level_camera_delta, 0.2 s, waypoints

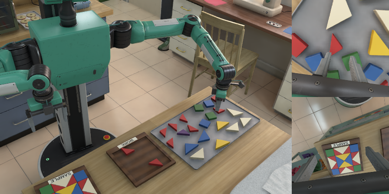R -333 811 856, 0 100 0, 86 0 50, 110. L 409 1017 1236, -1 100 0, -24 0 -97, 41. Base. Camera 1853, 2 62 79, 100 -4 0

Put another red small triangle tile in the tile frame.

R500500500 L514509509500500499500 B500500500
